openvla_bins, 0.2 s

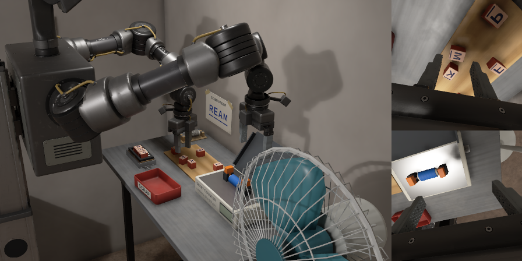R 170 46 1313, 0 91 40, 44 36 -82, 110. L -47 62 1692, -1 92 40, 64 -30 70, 47. Camera 816, 0 -91 -40

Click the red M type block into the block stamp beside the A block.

128 128 128 128 128 128 255 128 135 131 128 128 128 108
